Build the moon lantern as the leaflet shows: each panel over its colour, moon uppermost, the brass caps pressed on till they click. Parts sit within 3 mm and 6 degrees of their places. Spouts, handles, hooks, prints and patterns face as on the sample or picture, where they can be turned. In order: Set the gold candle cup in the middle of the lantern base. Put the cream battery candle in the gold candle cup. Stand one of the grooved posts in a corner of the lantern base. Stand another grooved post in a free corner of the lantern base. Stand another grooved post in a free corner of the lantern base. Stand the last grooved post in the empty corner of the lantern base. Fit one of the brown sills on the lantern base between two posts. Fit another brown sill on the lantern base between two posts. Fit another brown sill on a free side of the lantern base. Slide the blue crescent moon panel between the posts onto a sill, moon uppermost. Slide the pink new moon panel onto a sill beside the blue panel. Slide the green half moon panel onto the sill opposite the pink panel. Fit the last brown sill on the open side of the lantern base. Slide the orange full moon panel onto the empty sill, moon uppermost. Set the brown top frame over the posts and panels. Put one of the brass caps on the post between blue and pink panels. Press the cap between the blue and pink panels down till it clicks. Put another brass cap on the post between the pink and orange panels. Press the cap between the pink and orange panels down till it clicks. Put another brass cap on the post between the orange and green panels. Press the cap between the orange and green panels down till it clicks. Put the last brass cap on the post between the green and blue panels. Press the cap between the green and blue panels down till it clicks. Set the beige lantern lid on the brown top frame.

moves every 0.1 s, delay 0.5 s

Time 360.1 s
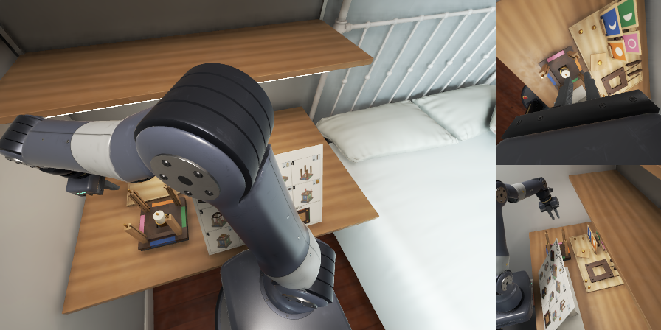C553 R415616325494596529492471595024e493532283

hold
hold
hold
hold
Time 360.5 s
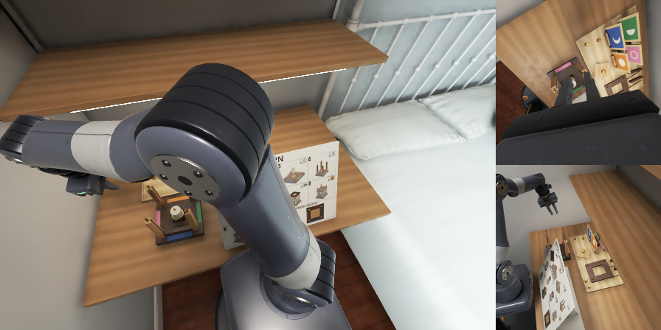C552 R416616326495596529491471595024e495532284

R500502509501501502500
R498506519503502503500
R496511530505502505500
R495514540507503507500
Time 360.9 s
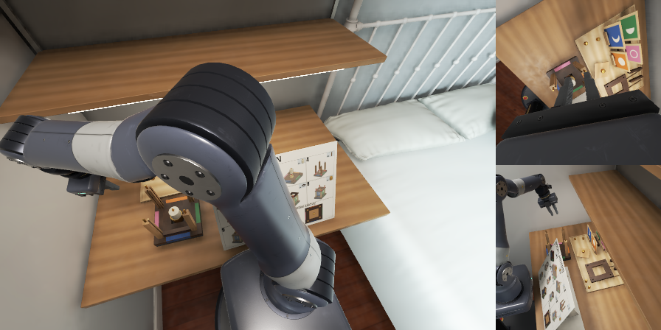C553 R415616326494595529492470595024e494532283

R496515546508504508500
R496516551509504509500
R496516552509504509500
R497517553509504508500
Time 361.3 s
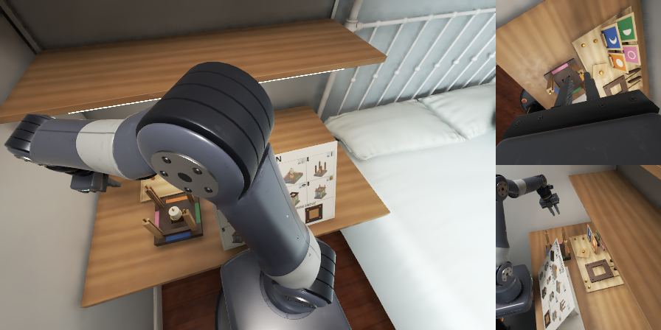C553 R414617329493595531494468595024e493533284

R497517551508504507500
R497517551508504507500
R497517552508505508500
R498517551507505507500
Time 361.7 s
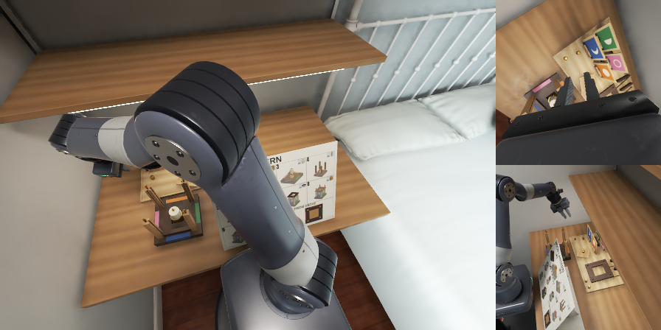C553 R412624349484589542503458591024e490536291

R500517551505506506500
R502518551504507506500
R504518551503509506500
R506518551502511505500
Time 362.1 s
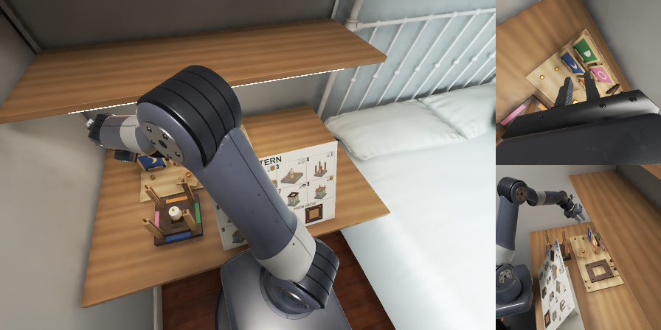C553 R410632372478581554513448584024e484542300

R510517548500513505500
R513516546499515506500
R516515540497517506500
R518514532495518505500
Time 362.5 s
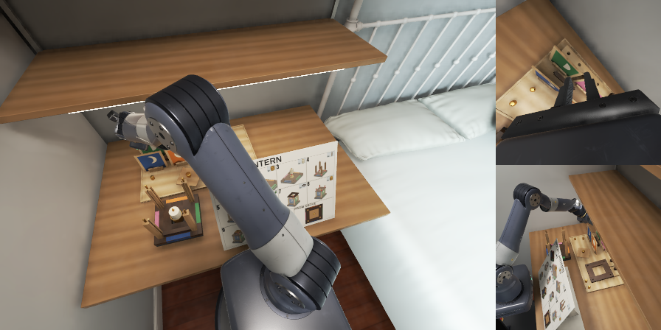C553 R410640394476575562526443578024e479551312

R519512524494517504500
R522511519493517504500
R523511514492516505500
R525511511492516504500
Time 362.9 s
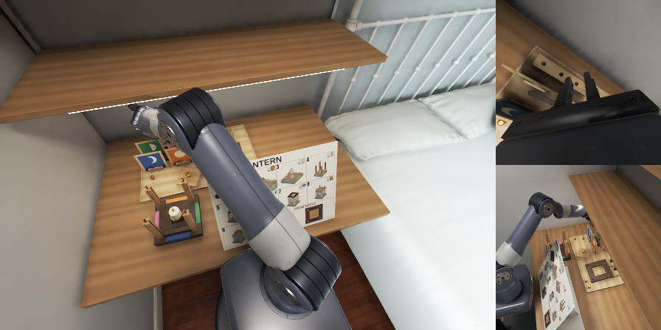C553 R414648416483573566545446571024e476565324

R526510507491515504500
R527510504490515504500
R526510501489515504500
R526510500489515504500
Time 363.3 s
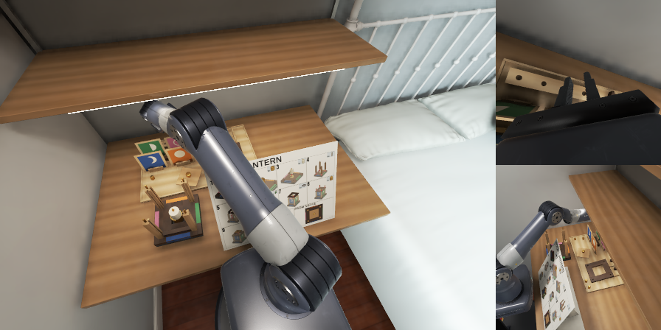C553 R422654428495578562566456561024e476575332

R526508498489514504500
R526508496488514504500
R525507495487514505500
R523506493487513505500
